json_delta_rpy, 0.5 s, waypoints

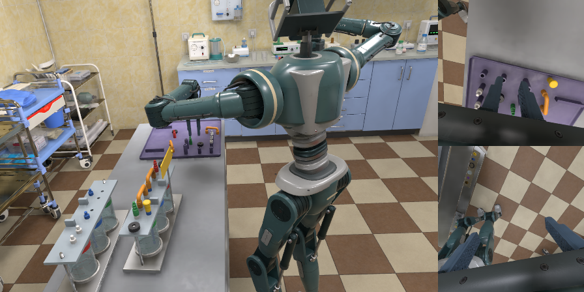R 281 -386 340, 0 0 -100, 0 -100 0, 110. L 471 168 129, -1 1 -100, 63 78 0, 28. Base. Camera -626 875 731, 71 -54 -46, -63 -78 -5

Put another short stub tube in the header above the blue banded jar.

{"left": {"position": {"x": 21.3, "y": -104.1, "z": -44.2}, "rotation": {"roll": -0.2, "pitch": -0.3, "yaw": -0.1}}}
